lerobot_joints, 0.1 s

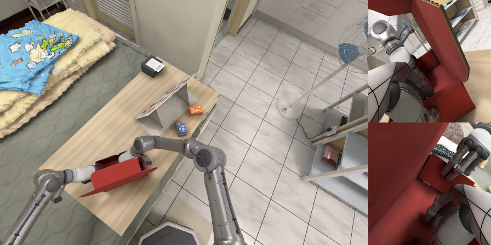R joints 88 40 -117 72 -17 36 97, 657 -46 130, -5 0 -100, 8 100 0, 29, tips 15 28 133, 25 73 135, 7 73 134, -11 44 70. L joints 64 47 -58 85 118 -63 -56, 653 104 175, -7 -20 -98, 8 98 -20, 10, tips 17 -39 133, 26 -65 135, 7 -65 134, -10 -44 64. Torso joints 632. Base. Camera 397 -134 1140, 33 -28 -90, -45 -88 11
{"right_j1.pos": 88.0, "right_j2.pos": 39.8, "right_j3.pos": -117.0, "right_j4.pos": 72.2, "right_j5.pos": -17.3, "right_j6.pos": 36.0, "right_j7.pos": 97.4, "right_grip.pos": 28, "right_thumb_x.pos": 14.9, "right_thumb_y.pos": 27.9, "right_thumb_z.pos": 133.1, "right_index_x.pos": 25.2, "right_index_y.pos": 72.8, "right_index_z.pos": 134.6, "right_middle_x.pos": 6.6, "right_middle_y.pos": 72.9, "right_middle_z.pos": 133.8, "right_ring_x.pos": -11.2, "right_ring_y.pos": 43.8, "right_ring_z.pos": 69.5, "left_j1.pos": 63.7, "left_j2.pos": 47.3, "left_j3.pos": -58.5, "left_j4.pos": 85.2, "left_j5.pos": 118.0, "left_j6.pos": -62.7, "left_j7.pos": -56.4, "left_grip.pos": 9, "left_thumb_x.pos": 16.8, "left_thumb_y.pos": -39.1, "left_thumb_z.pos": 132.7, "left_index_x.pos": 26.0, "left_index_y.pos": -65.0, "left_index_z.pos": 134.8, "left_middle_x.pos": 7.0, "left_middle_y.pos": -65.1, "left_middle_z.pos": 134.2, "left_ring_x.pos": -10.3, "left_ring_y.pos": -43.6, "left_ring_z.pos": 63.7, "t1.pos": 632.2, "forward.pos": 0.0, "left.pos": 0.0, "turn_left.pos": 0.0}

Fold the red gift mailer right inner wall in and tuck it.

{"right_j1.pos": 86.7, "right_j2.pos": 39.4, "right_j3.pos": -116.7, "right_j4.pos": 71.6, "right_j5.pos": -17.2, "right_j6.pos": 35.9, "right_j7.pos": 96.4, "right_grip.pos": 32, "right_thumb_x.pos": 14.9, "right_thumb_y.pos": 25.6, "right_thumb_z.pos": 134.0, "right_index_x.pos": 25.8, "right_index_y.pos": 75.9, "right_index_z.pos": 135.4, "right_middle_x.pos": 6.8, "right_middle_y.pos": 75.5, "right_middle_z.pos": 134.7, "right_ring_x.pos": -11.2, "right_ring_y.pos": 43.8, "right_ring_z.pos": 68.9, "left_j1.pos": 60.5, "left_j2.pos": 47.2, "left_j3.pos": -54.5, "left_j4.pos": 83.1, "left_j5.pos": 122.0, "left_j6.pos": -63.1, "left_j7.pos": -61.1, "left_grip.pos": 0, "left_thumb_x.pos": 18.8, "left_thumb_y.pos": -70.8, "left_thumb_z.pos": 117.6, "left_index_x.pos": 22.6, "left_index_y.pos": -46.9, "left_index_z.pos": 127.5, "left_middle_x.pos": 5.9, "left_middle_y.pos": -49.0, "left_middle_z.pos": 126.8, "left_ring_x.pos": -10.3, "left_ring_y.pos": -44.4, "left_ring_z.pos": 61.7, "t1.pos": 631.4, "forward.pos": 0.1, "left.pos": 0.1, "turn_left.pos": 0.0}
